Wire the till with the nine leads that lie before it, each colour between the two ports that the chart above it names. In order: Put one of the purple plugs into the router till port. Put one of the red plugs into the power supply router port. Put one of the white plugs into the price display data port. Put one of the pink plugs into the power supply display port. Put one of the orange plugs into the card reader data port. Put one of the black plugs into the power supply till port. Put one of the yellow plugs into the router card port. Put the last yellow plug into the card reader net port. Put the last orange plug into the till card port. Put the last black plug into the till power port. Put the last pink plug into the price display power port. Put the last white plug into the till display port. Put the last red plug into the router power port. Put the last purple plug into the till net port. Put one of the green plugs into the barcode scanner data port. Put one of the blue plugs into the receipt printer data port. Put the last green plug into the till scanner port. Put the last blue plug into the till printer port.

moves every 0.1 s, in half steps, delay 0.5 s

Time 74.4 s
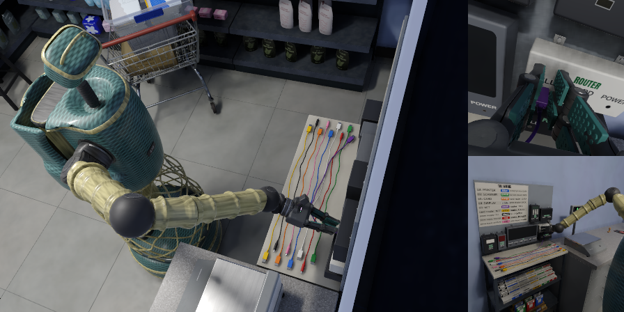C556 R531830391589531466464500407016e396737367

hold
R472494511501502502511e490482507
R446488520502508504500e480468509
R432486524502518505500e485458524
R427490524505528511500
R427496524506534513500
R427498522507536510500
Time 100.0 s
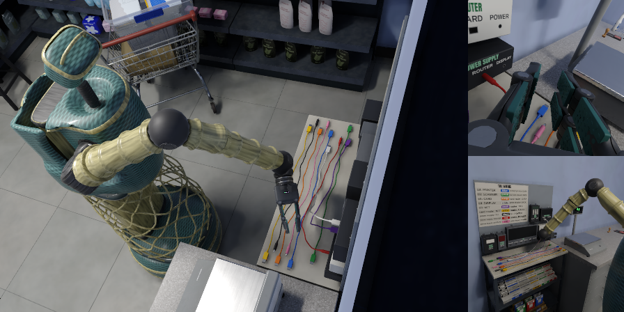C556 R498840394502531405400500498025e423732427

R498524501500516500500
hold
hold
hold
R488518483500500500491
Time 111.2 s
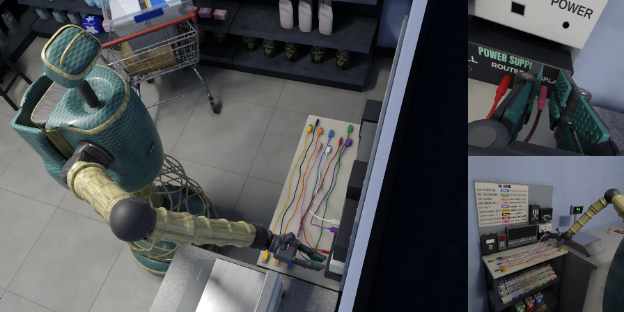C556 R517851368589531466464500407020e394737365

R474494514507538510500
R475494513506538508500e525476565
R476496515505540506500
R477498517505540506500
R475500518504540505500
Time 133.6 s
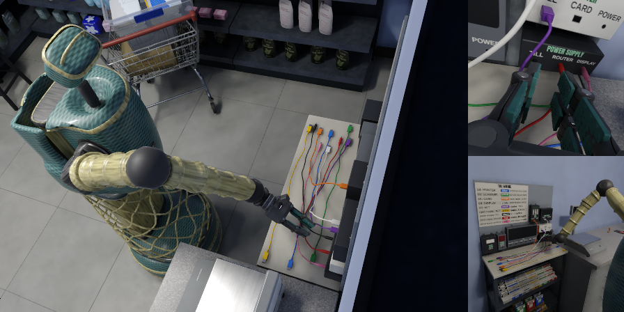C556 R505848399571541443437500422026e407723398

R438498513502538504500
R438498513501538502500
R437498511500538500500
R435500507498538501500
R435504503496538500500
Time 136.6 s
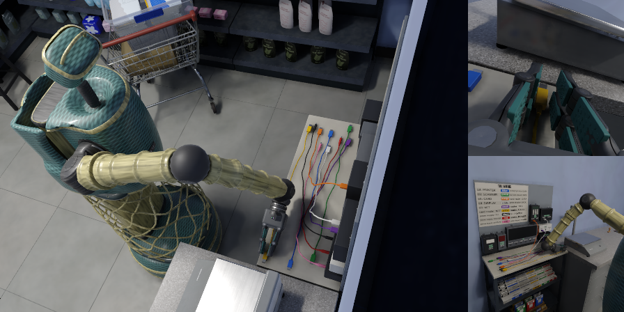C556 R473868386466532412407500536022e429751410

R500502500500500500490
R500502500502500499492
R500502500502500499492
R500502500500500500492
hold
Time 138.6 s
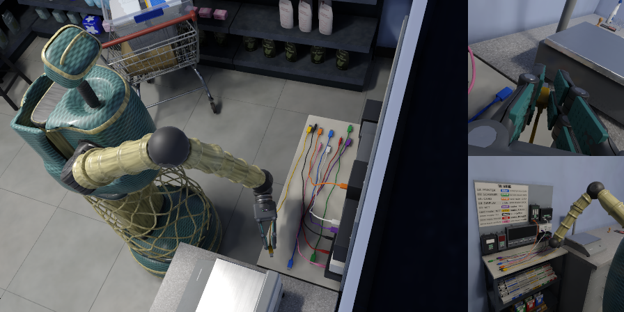C556 R479851386513532406401500486015e416727414

R531474501500462500500
R533474500500462500500e465474476
R533476500500462500500e465478472
R535476500500462500500e465482461
R534480498502462499500e465488452
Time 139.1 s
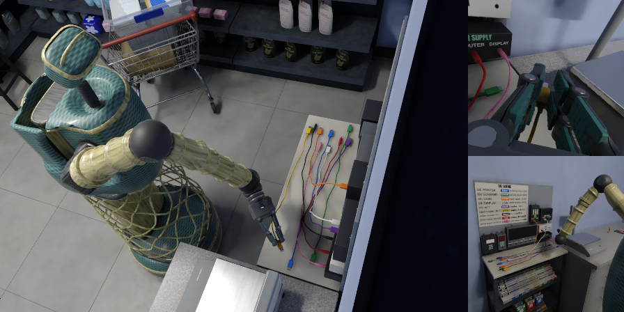C556 R486842387545532416412499453015e407717411

R536482497502462499500e464496440
R538484496500462500500e458514403
R539488493500464500500e457526390
R537492490502468499500e466524416
R533494491501474497500e477520445
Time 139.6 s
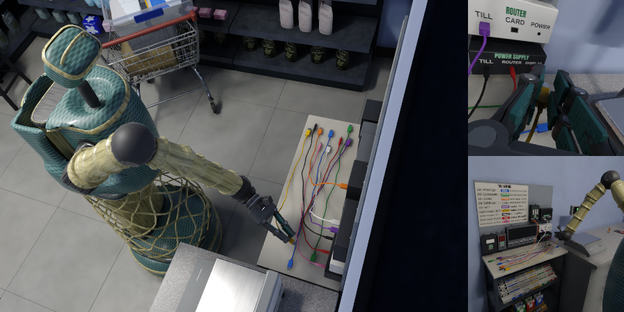C556 R496835387571532437434499425015e398712402

R520496495499486498500e489512470
Re496506486
hold
hold
hold
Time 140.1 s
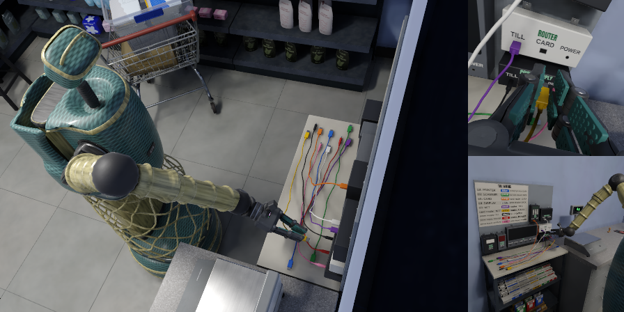C556 R506832386587532463461500408015e389716382

hold
R525494493
R550490484
R557494481e519512507
R551496481e522514510
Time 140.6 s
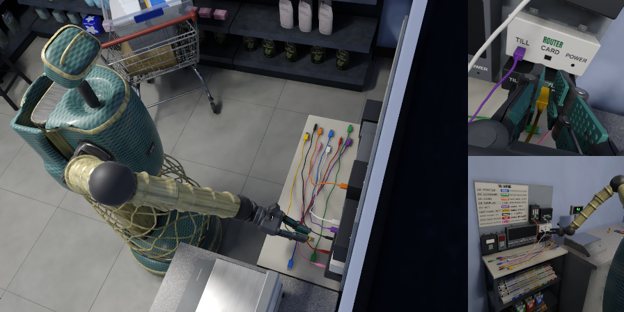C556 R507832385589531466464499407015e388717380

R539496484
R528498489
R520500491
R515500493
R512498497
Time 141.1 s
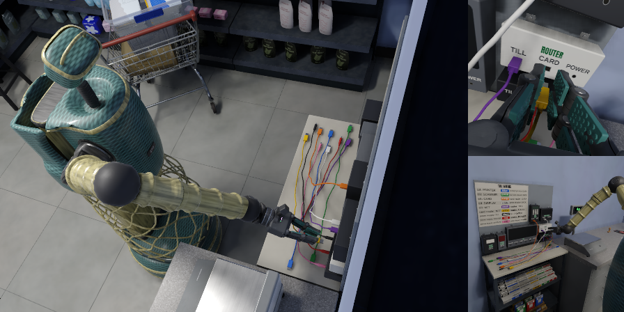C556 R517830382589531466464499407015e393719382

R508498499
R508500499
hold
hold
hold
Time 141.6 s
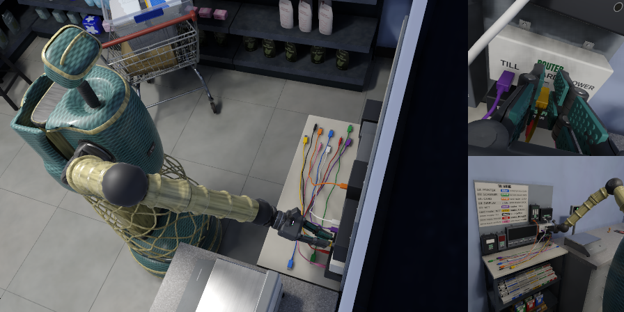C556 R524830379589531466464500407015e395722381

R510500498
R517500494
R521500493e509506505
R523500492e511506504
Re507506501
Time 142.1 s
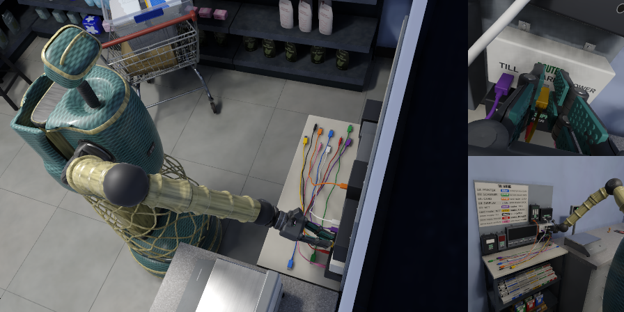C556 R525830379588532466464499407015e395722381

hold
hold
hold
R505500498
R498500501
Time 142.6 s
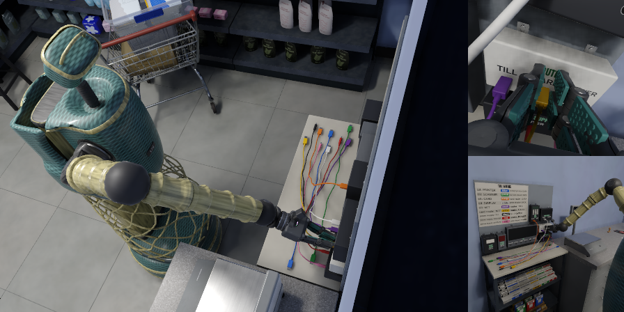C556 R526830378588533466464499407015e396722383

hold
hold
R499498503500500500510
hold
hold
hold
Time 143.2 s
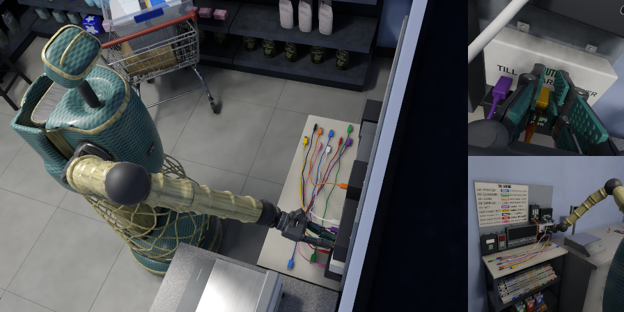C556 R526830378589532466464499407015e396722382

hold
hold
R474496514501498502500
R449490528502494505500e464468499
R437486535505488515500e451454503
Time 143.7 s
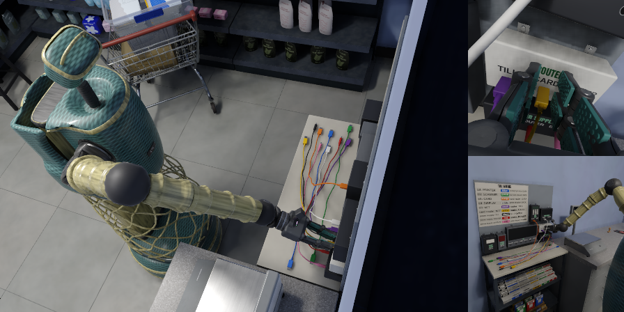C556 R526830379589532466464500407025e396722382

R441490540507482525500e444450503
R446494546509478529500e445448510
R448496550509476529500e452450520
R449496552507476530500e459452532
R451498557505476531500e468454541
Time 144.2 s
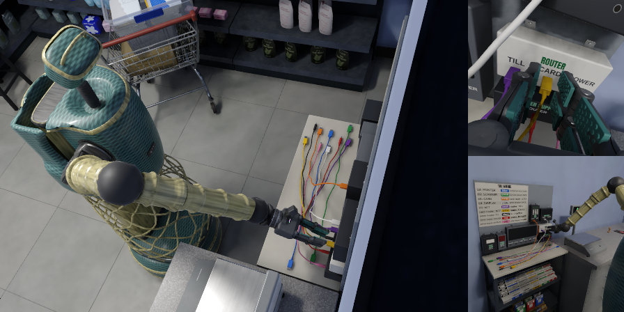C556 R517829383588537471469499405025e389717382

R454498563502474530500e476458548
R455502565502474528500e483460554
R454504569500472529500
R458504576499472527500
R461504584498470525500
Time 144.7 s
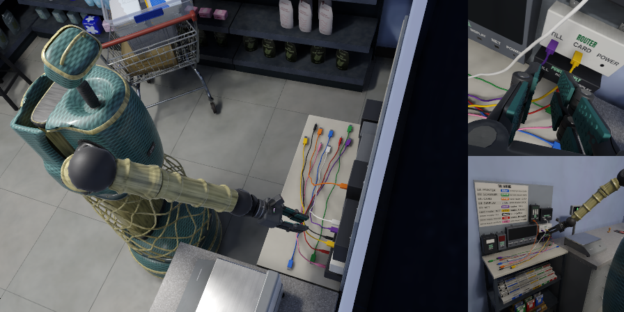C556 R503828397579561492490500401025e377704388

R465508588497468523500
R471510595496468520500
R473514600496466515500
R482516605497464508500
R493518604500464504500
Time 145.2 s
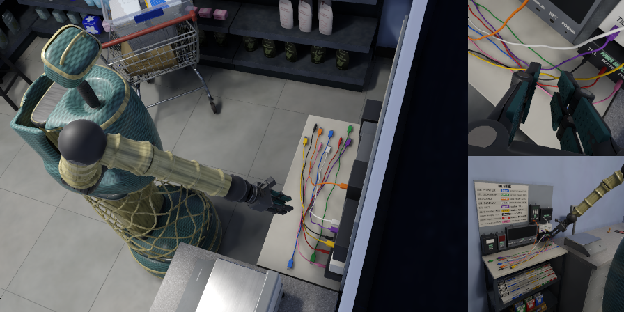C556 R491829417562578509516499401025e374695402

R503522604502464499500
R512522604506464493500
R521524598508466490500
R530524590512468488500
R538524584515468484500
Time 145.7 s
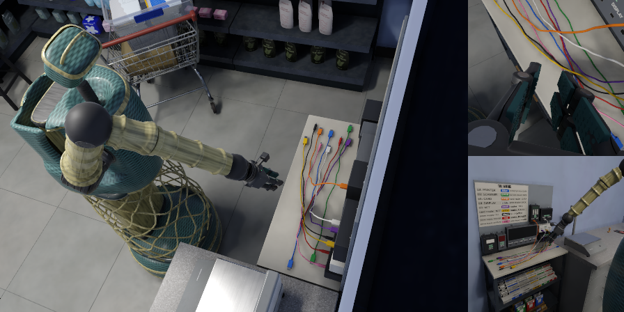C556 R484833444547585523546499411025e379695410

R541526576519470483500
R543526571521472484500
R546524563523472483500
R547524555525474482500
R546526549526476484500
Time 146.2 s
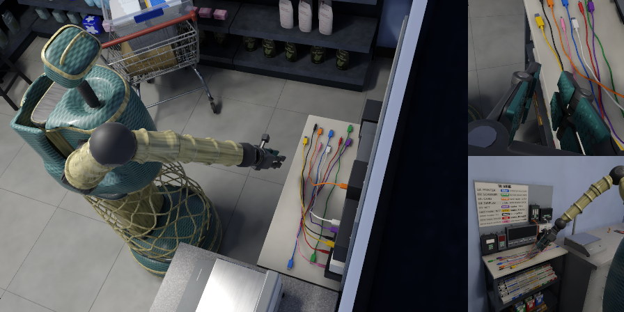C556 R491840470544578544571499430025e393710398

R545526546526478486500e543664430
R546526543526478486500e541664451
R546530543529478487500e536664464
R546534538529478487500e536662483
R537536527526482490500e528640494
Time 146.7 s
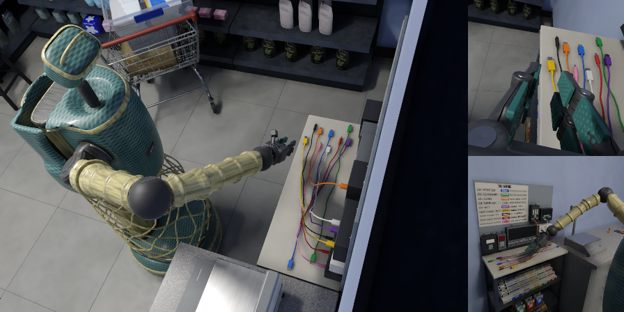C556 R504847489539559571588500452025e409746375

R525534517523486492500e515614495
R511522510515490495500
R503510503
hold
hold
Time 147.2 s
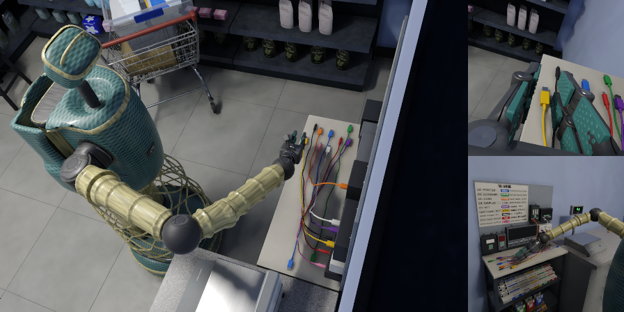C556 R515855499528536589595500470025e419785369

R512516517502498499496
R523534531500496500500
R518538525
R506530508499500498500
R497524499
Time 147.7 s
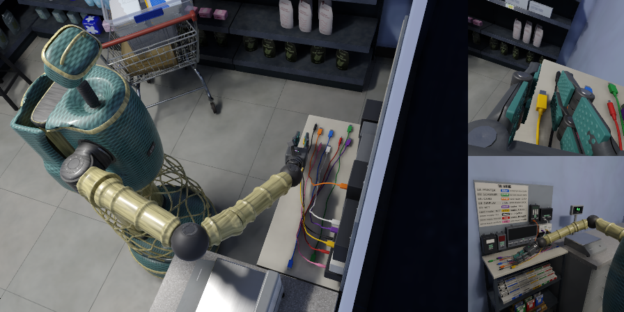C556 R515857499526532591596500473025e420794369

R499518498
R503514501500500500500
R501510502
R499506498
hold
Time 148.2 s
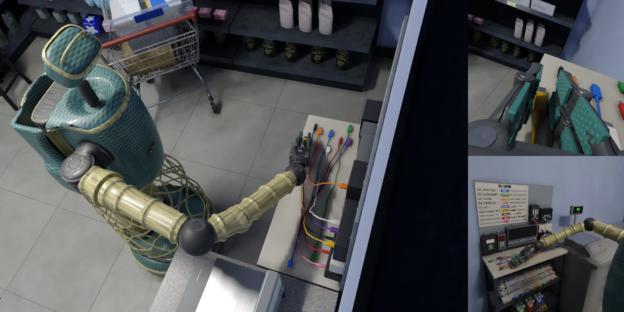C556 R518866503524531592597499475021e424801374

R500508500
hold
hold
R498506501498500501490
R498504501498500501490
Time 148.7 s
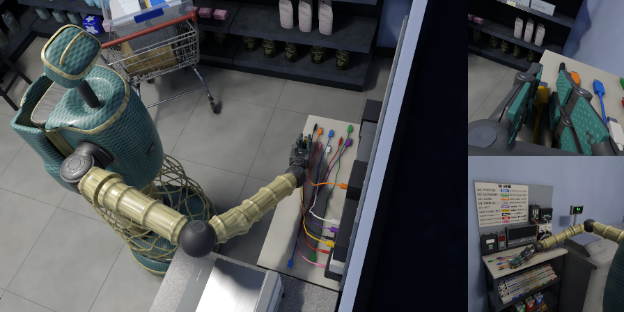C556 R519867504524531592597499475021e424803374

R498502501498500501490
R500502500498500501484
hold
hold
hold
hold
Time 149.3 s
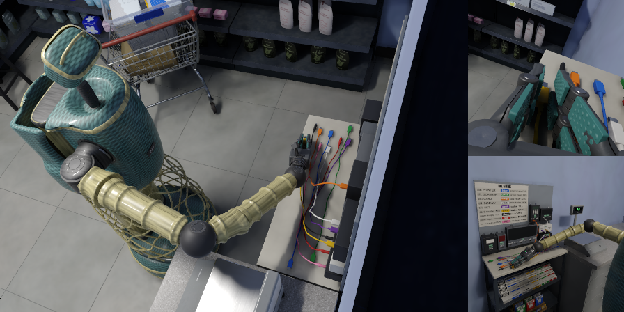C556 R519867504524531592597500475016e424802374

R499478494500508500500
R498452486500516500500
R494432472500524500500
R493426459500532500500
R492430449500538500500
R490436443500538500500
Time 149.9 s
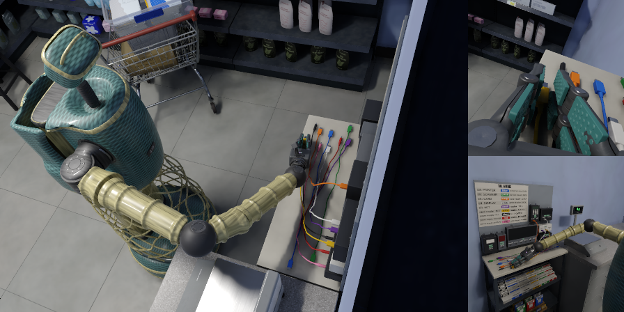C556 R519866503526531591596500473015e424801373

R490440439500536500500
R491442436500536500500
R490446434500538500500e454480457
R489450432500538500500
R490450430499538498500
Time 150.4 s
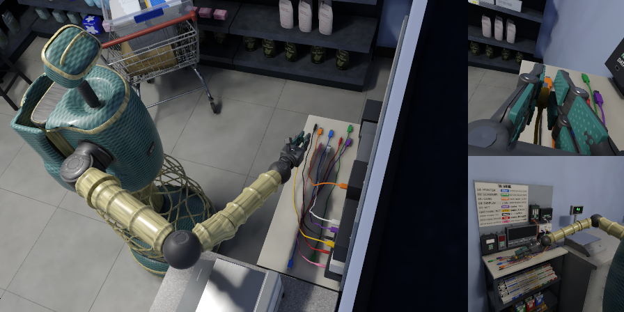C556 R517847492552532579584500445015e412791359

R491452427499536498500
R493452426500538500500
R493454426500538500500
R493458426498538501500
R494458424498538501500
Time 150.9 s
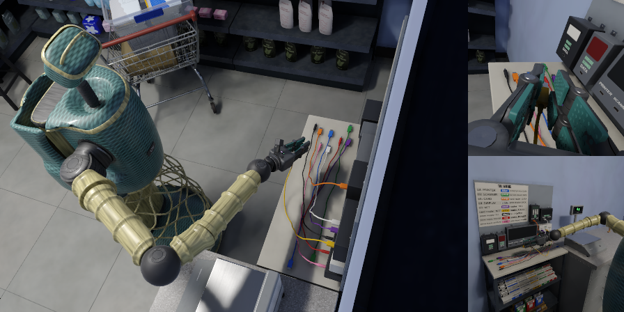C556 R514831471578531554557500418015e399785347

R495458426500538500500
R497458425500538500500
R499460421500540500500
R499462421498540501500
R504464421498538501500
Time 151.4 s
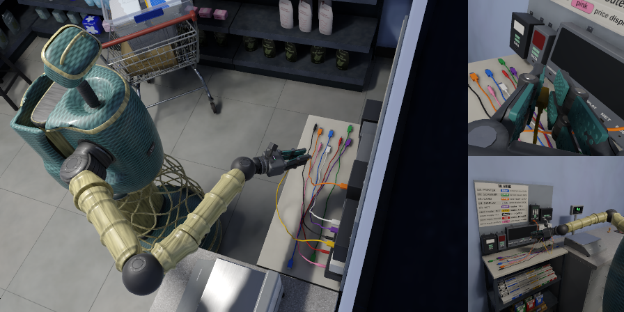C556 R512820451591532526528500404015e389778340

R508464422500538500500
R515466423500538500500
R522470428500536500500
R528480446498528501500
R529490467498518501500
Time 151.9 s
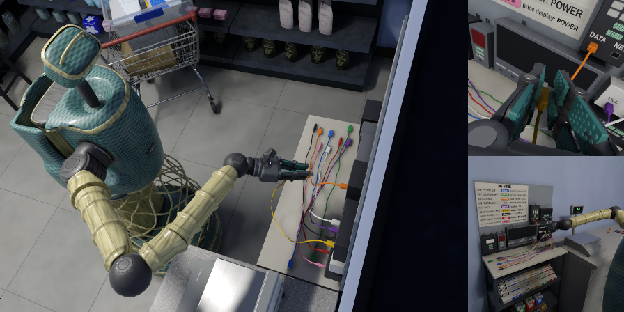C556 R511810429595532493493500400015e384772339

R520496486
R509498496
hold
hold
R501500502500502500500
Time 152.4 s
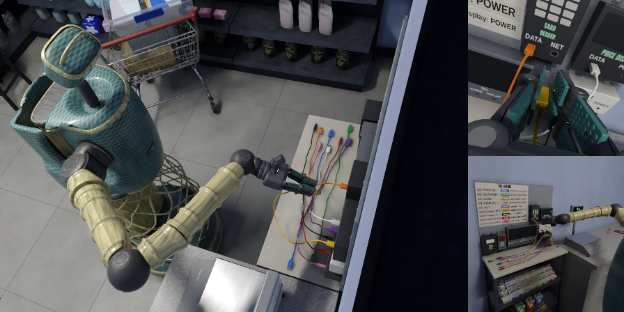C556 R516803413589532467466499406015e386767341

hold
R501500502
R517496494
R541488484
R552488479
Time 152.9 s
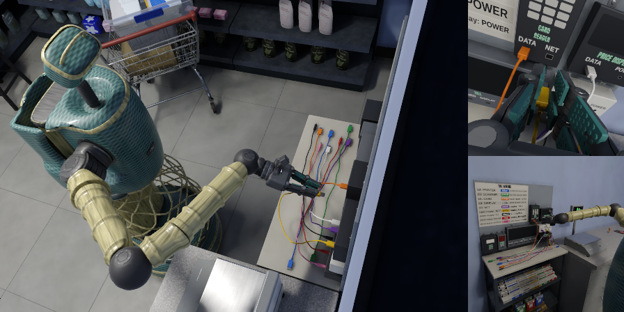C556 R517803412589532466464499407015e387767342

R552492479
R543496483
R532498488
R521498493
R515498495
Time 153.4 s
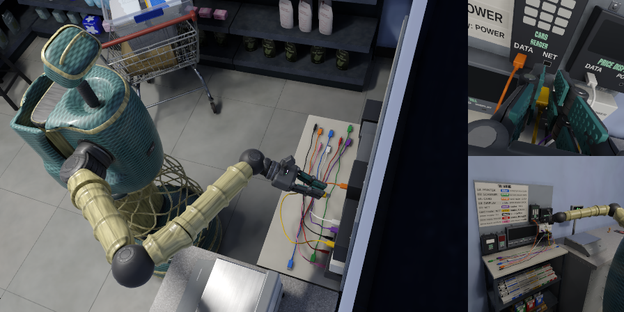C556 R525801409588532466464499407015e389767344

R511498495
R510500498
R508500499
R505500498
hold
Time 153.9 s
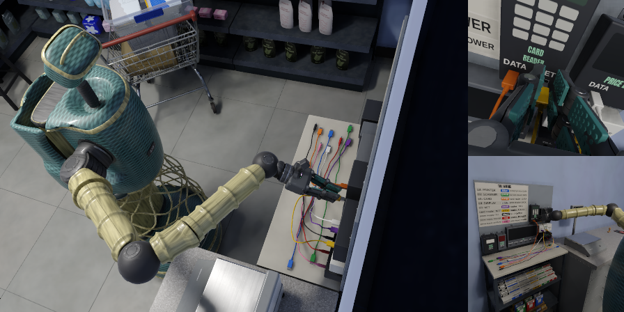C556 R533801406588532466464499407015e392767346

hold
R504500498499500498500
R507500497
R515500495
R519500494
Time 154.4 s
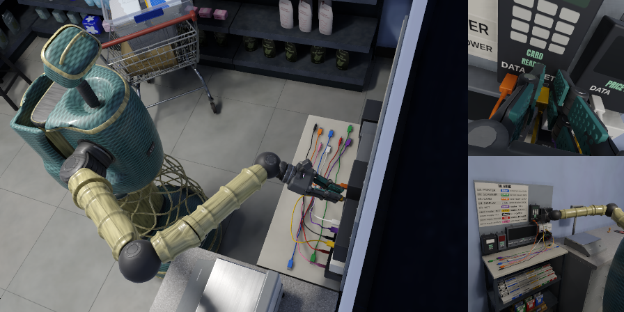C556 R534801405588532466464499407015e393767346

R521500493
R523500492
hold
hold
R513502494
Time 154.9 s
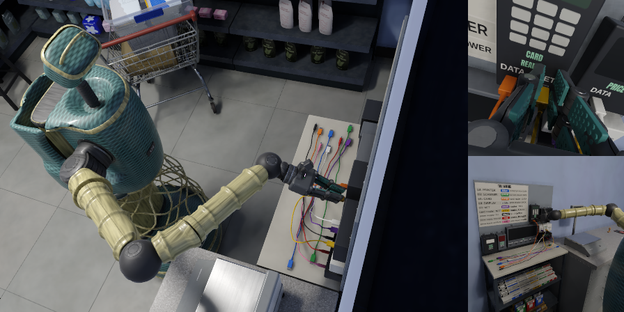C556 R535801405588533466464499407015e394767347

R505500498
R497500499
R496500502
hold
hold
R498500501500500500510
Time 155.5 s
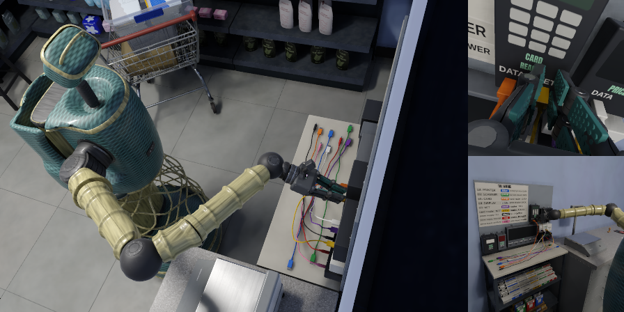C556 R536801405588532466464499407015e394768347

hold
hold
hold
hold
hold
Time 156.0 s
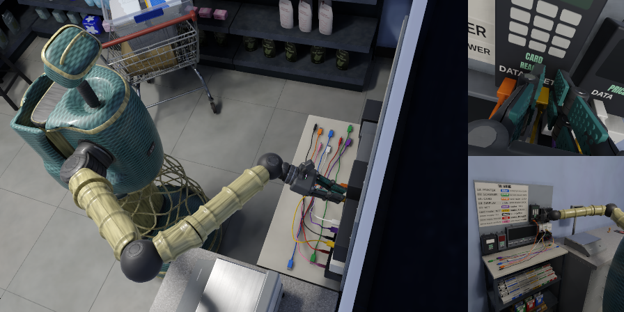C556 R536801405589531466464499407015e394768347

R478492514
R458488532500496500500
R451492555500484500500
R452504574500472500500
R465518586501464502500
R476526592501462502500
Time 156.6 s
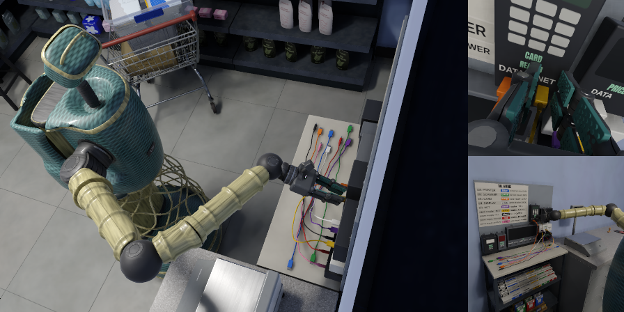C556 R534801406589531466464500407025e393767346

R486532594500464500500
R491536596500462500500
R496538594500462500500
R501542594502462499500
R505544592502462499500
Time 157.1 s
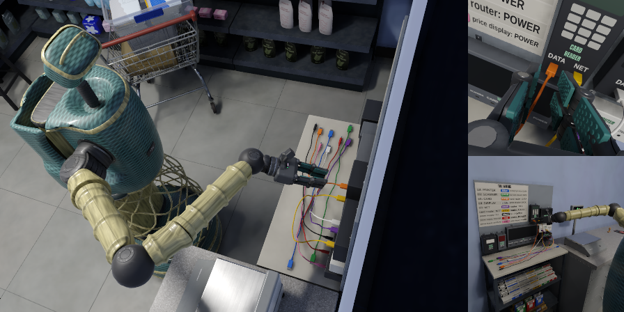C556 R523804428595532492492499400025e389767343

R507544593500462500500
R508546591501462502500
R508548591500460500500
R511550587500462500500
R513552586502462499500
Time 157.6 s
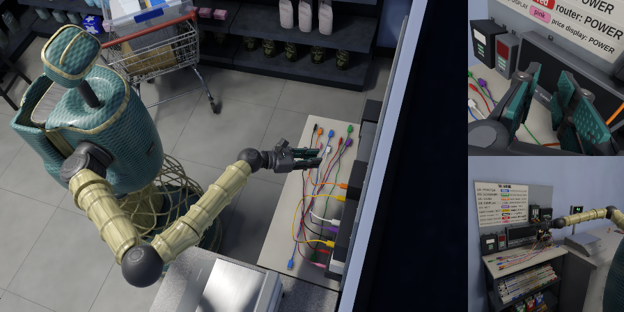C556 R522813451593531521523499403025e395774346

R515554586502462499500
R514554584500462500500
R516554583500462500500
R516556583500462500500
R517560580500462500500
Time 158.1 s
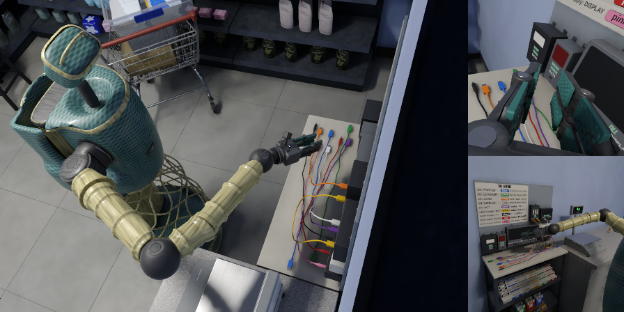C556 R525826475580531552555499416025e405781353

R516562574500464500500
R515562566500466500500
R513560558500468500500
R509550540500476500500
R504540523500484500500
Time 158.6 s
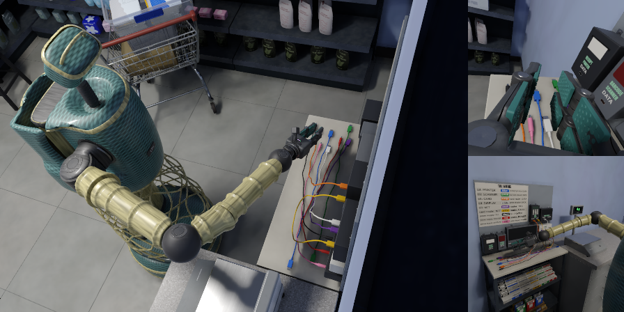C556 R529842498557532576580499441025e419786368

R501518506500492500500
hold
R500500500
hold
hold
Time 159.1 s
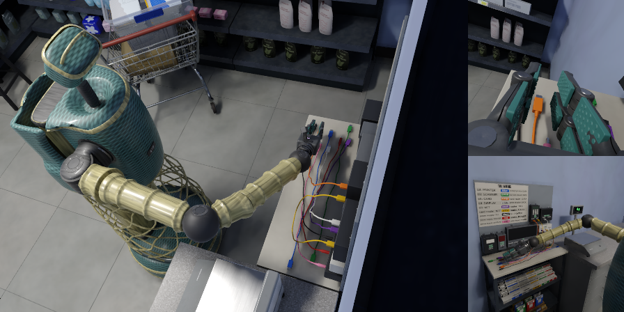C556 R532857511535531588593499464025e429793383

R498500501
hold
R498500501
hold
hold
hold
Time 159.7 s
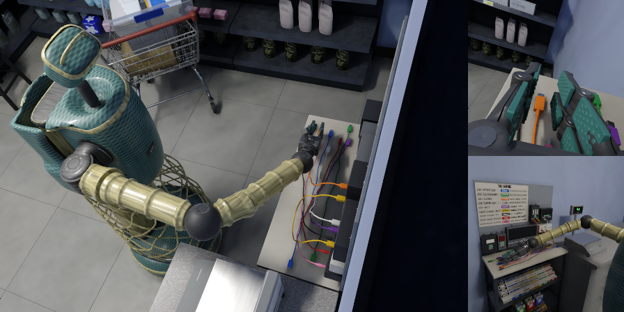C556 R532857511534531589593499464025e430793384

R512518517500500500496
R520536530500502500500
R515540524
R506530508
R499522498
R499518498
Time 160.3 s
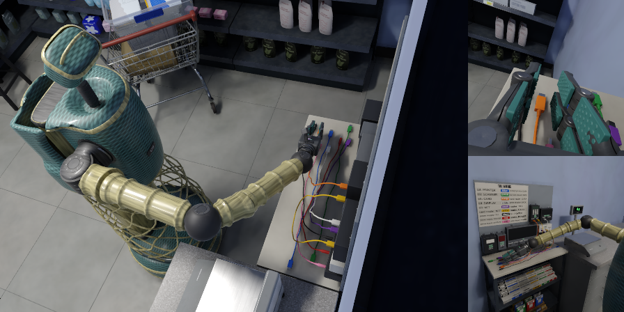C556 R533860513534531589593500464022e431795386

R500514500
R498510501
hold
hold
R500504500
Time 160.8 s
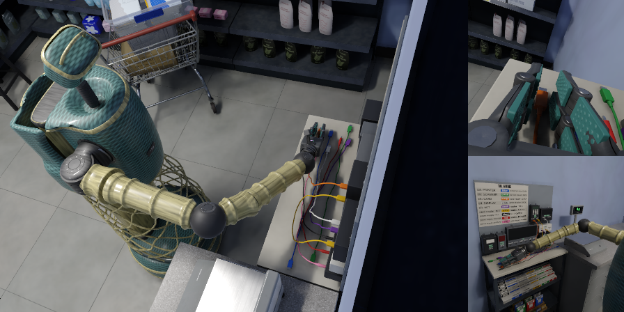C556 R535867515535531588593499463021e433801389

R500504500498500501479
hold
hold
hold
hold
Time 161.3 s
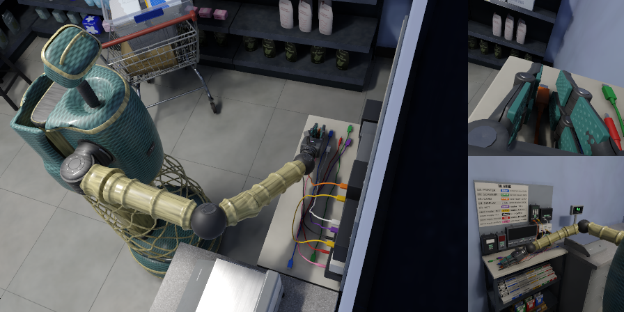C556 R535867515535531588593500463021e432803389

hold
R500482496496508502500
R499460492495518502500
R494448483491528504500
R493452475489532505500
R491460467490534507500
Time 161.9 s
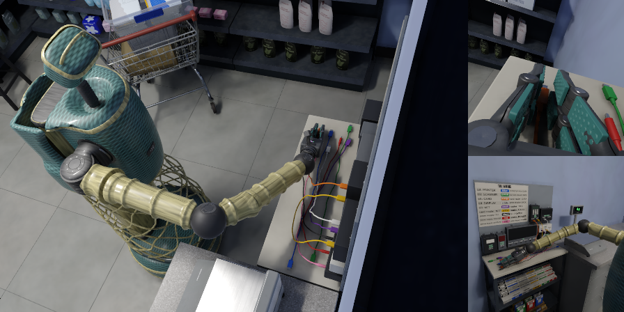C556 R535867515536532588593500463015e433802389

R490468458492536506500
R487474453492536506500
R486480449494536507500e478462475
R488484449496538506500e481474478
R488488449495538504500e483488477
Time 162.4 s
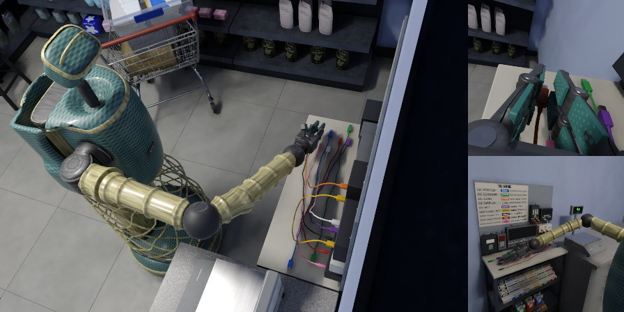C556 R533856509555540574581500441015e428787383

R489490446497538503500
R488494444499538503500
R490498443498538501500
R492500444499538498500
R492500444500538496500
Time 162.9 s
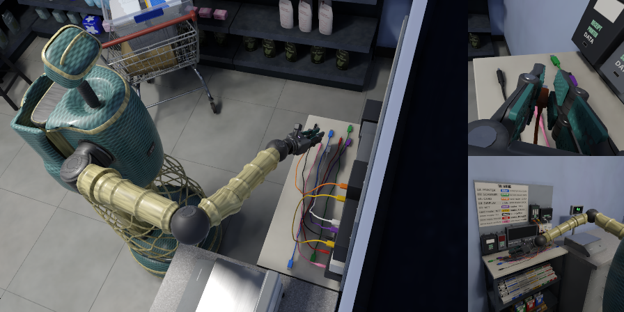C556 R530851495574546549555500417015e422780375

R492504444500538496500
R496504443501540493500
R497504444500538491500
R499506445500538489500
R503506444498538490500
